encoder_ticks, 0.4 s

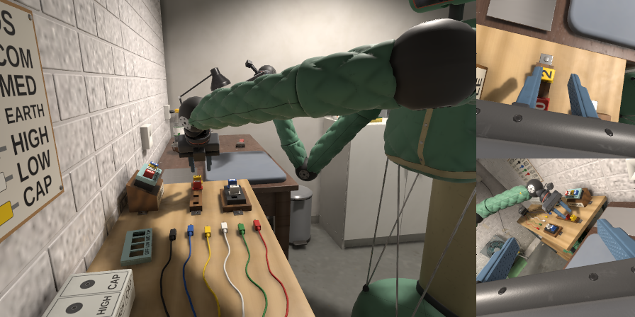R joints 19 29 34 132 -90 92 6, 585 -424 300, 64 73 -23, 63 -68 -38, 110. L joints 93 24 -101 86 -62 53 -47, 837 -105 74, -9 -57 -82, -99 14 1, 37. Torso joints 571. Base. Camera 947 764 320, -25 -94 -25, -97 26 -2
2264,2380,2436,3544,1029,3093,2119,110,3103,2324,895,3029,1347,2655,1512,37,571,0,0,2048

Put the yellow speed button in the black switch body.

2262,2379,2437,3546,1029,3093,2118,110,3093,2305,898,3002,1344,2652,1504,37,572,0,0,2048
